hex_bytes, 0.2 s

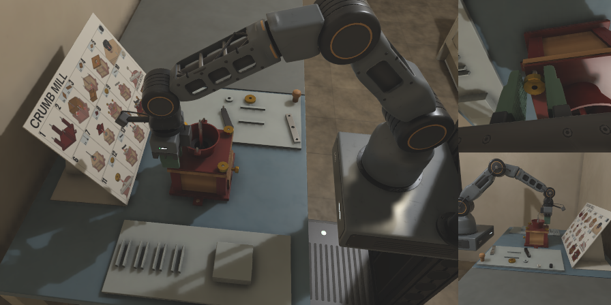R -118 649 530, 0 100 0, 8 0 100, 24. Base. Camera 782, 1 77 64, 100 -2 0

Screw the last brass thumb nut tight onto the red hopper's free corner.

8017FD865800800800FFF800800800
